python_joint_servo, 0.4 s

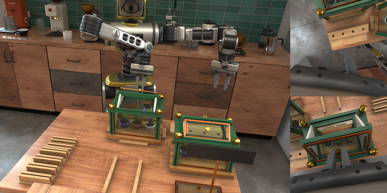R joints 109 -2 -107 119 -97 84 136, 313 25 223, 40 -14 -91, -27 -96 3, 15. L joints 110 73 -103 99 -83 94 -15, 420 391 281, 0 0 -100, -66 -75 0, 35. Torso joints 481. Base. Camera 1378 -117 735, -88 14 -46, 14 99 5
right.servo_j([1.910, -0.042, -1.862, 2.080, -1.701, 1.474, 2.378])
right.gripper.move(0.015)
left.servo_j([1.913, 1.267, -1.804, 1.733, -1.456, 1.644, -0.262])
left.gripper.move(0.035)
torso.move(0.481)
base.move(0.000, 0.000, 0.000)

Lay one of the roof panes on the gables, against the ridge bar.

right.servo_j([1.896, -0.061, -1.886, 2.080, -1.728, 1.472, 2.402])
right.gripper.move(0.000)
